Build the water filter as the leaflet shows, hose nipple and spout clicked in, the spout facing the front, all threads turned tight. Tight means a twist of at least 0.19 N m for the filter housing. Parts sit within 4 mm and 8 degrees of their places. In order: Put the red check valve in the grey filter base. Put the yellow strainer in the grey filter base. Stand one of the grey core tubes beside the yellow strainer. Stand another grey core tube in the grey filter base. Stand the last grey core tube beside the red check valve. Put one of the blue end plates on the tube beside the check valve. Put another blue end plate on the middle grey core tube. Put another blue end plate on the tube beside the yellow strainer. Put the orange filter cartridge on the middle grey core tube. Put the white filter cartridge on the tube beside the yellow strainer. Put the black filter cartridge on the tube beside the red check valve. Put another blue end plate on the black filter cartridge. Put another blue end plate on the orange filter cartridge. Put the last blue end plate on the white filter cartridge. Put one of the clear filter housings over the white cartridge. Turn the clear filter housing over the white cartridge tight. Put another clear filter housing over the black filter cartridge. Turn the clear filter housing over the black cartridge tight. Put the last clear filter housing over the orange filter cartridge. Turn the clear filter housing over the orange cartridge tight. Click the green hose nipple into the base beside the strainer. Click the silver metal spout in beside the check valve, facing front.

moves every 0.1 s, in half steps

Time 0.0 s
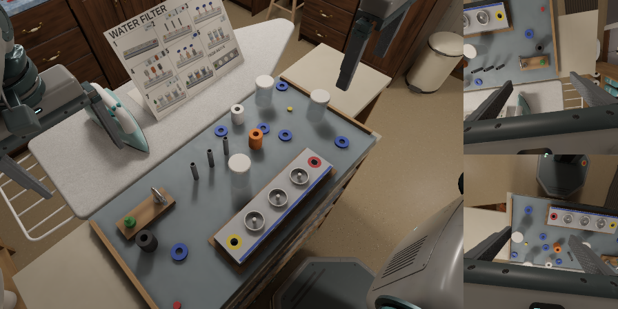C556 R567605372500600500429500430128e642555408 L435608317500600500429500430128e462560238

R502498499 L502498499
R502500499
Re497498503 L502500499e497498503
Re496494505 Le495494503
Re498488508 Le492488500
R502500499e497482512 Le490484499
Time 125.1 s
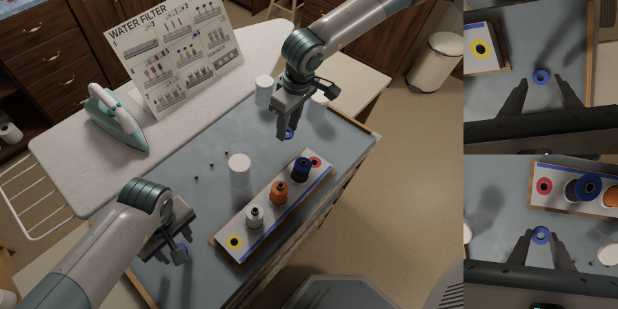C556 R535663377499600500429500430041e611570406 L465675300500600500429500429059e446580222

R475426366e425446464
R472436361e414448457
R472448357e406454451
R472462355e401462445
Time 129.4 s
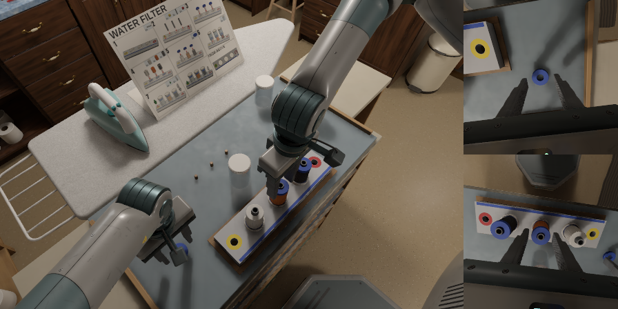C556 R527657332500600500429500430053e581563391 L465675300500600500429500429059e446580222

R503448534500496500500e531472509
R503444565500494500524
R502452598500492500500
R499462620500490500500
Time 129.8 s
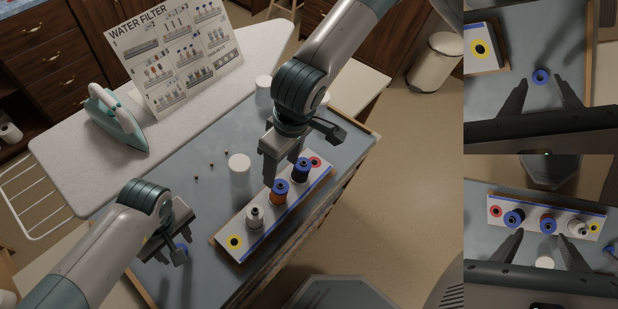C556 R527650338500600500431500428076e588559394 L465675300500600500429500429059e446580222

R500474633500490500500
R501482637502492501500
R500488639502492501500e560518529
R500492639502492501500e553518525
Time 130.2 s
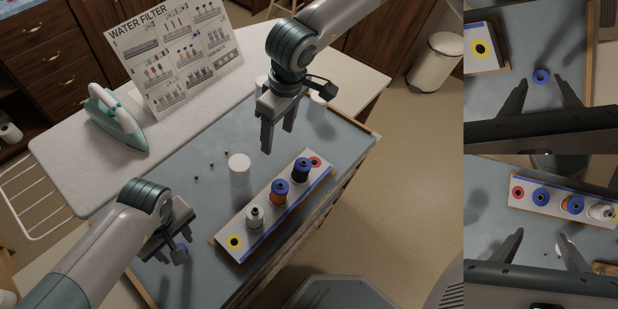C556 R526646361500600500435500424077e599561400 L465675300500600500429500429059e446580222

R500496639502490501500e546520521
R500498639502490501500e538524519
R500502641502492501500e531526517
R500504641502492501500e521528514
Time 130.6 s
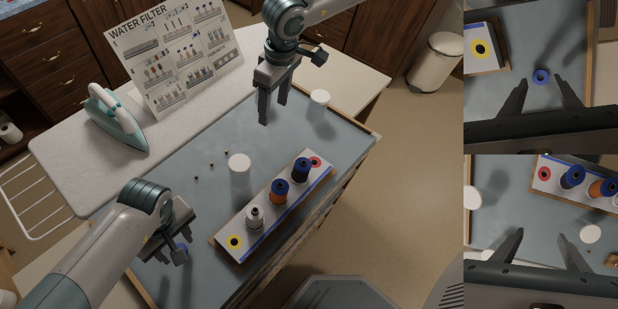C556 R525646383500600500439500421077e607564403 L465675300500600500429500429059e446580222

R500508639502492501500e513530512
R500512639502492501500e506528508
R500514639502492501500
R501518637502490501500
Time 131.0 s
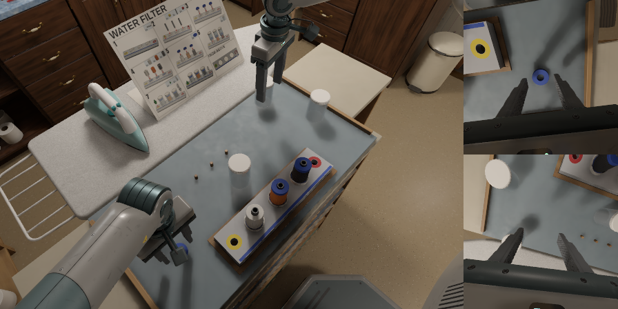C556 R524648405500600499442500418077e609568405 L465675300500600500429500429059e446580222

R500522625502490501500
R499526606502490501500
R499528577502492501500
R501524550502492501500
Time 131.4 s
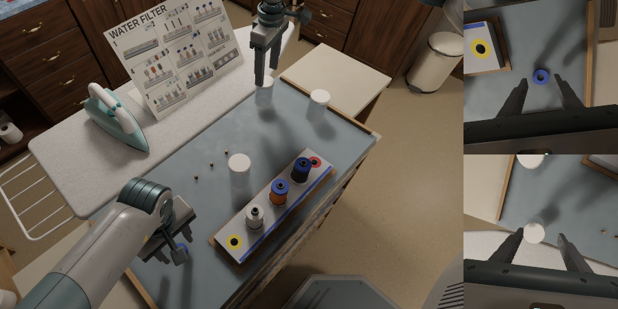C556 R523652423500600499447499415077e607574406 L465675300500600500429500429059e446580222

R501516525
R501508511
hold
hold
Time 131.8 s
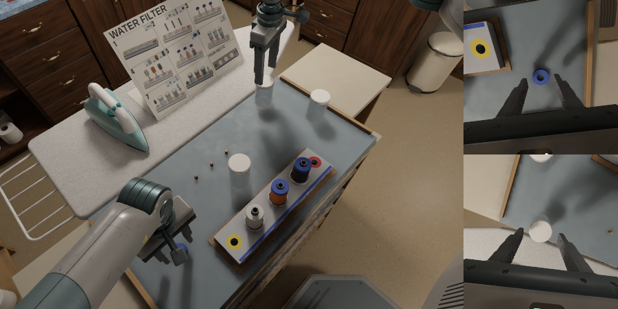C556 R523654426500600500449500414077e606575406 L465675300500600500429500429059e446580222

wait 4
R501498496
hold
hold
hold
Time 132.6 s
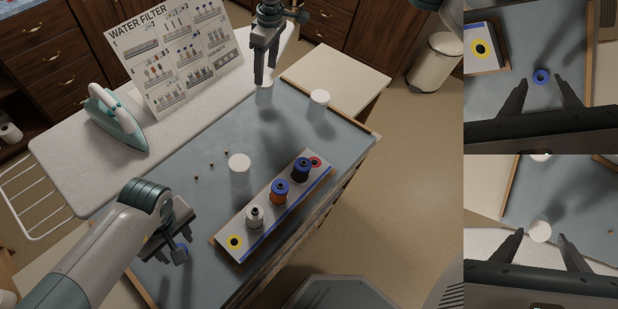C556 R523654426500600500449500414077e606575406 L465675300500600500429500429059e446580222

hold
L502516501
L502530501
L502538499
L502532499
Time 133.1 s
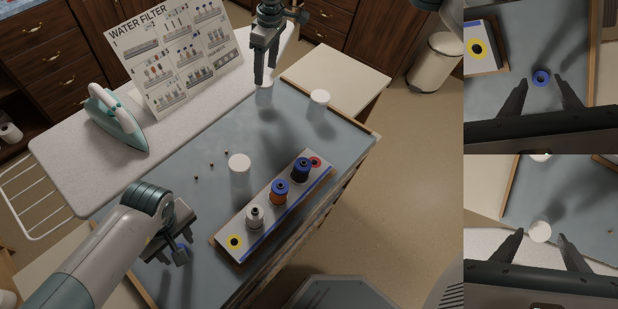C556 R523654426500600500449500414077e606575406 L465679300500600500429500429059e446582222

L502522499
L502514499500502500500
hold
hold
